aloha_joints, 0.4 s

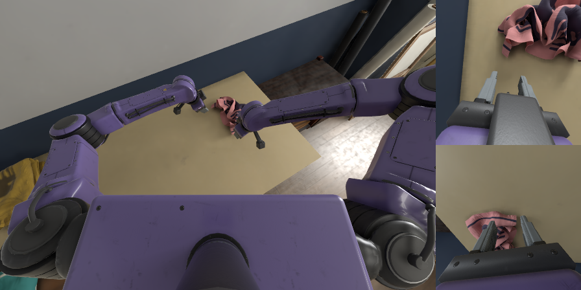R joints 109 38 54 124 -90 -70 73, 433 -112 910, 28 3 -96, -58 80 -15, 52. L joints 69 36 97 94 -100 -73 17, 587 75 903, 39 -23 -89, -86 -45 -25, 48. Torso joints 793. Base. Head 0 66. Camera 110 -1 1485, 41 0 -91, 0 -100 0
[1.206, 0.625, 1.693, 1.647, -1.747, -1.282, 0.299, 0.51, 1.897, 0.656, 0.938, 2.170, -1.575, -1.215, 1.280, 0.55, 0.793, 0.000, 0.000, 0.000, -0.002, 1.149]

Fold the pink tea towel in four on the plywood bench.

[1.191, 0.531, 1.611, 1.654, -2.049, -1.342, 0.342, 0.44, 1.913, 0.788, 0.876, 2.320, -1.745, -1.205, 1.345, 0.51, 0.793, 0.000, 0.000, 0.000, -0.001, 1.149]
